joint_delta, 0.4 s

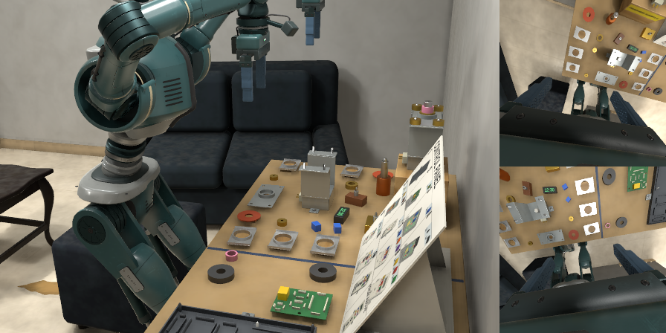R joints 139 45 -108 107 -53 98 -120, 372 -188 351, 0 0 -100, 0 -100 0, 110. L joints 145 31 -121 83 134 -98 42, 445 189 405, 0 0 -100, 0 -100 0, 110. Torso joints 382. Base. Camera 662 -1370 649, -23 90 -37, 97 24 -3

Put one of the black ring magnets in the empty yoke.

B518522486
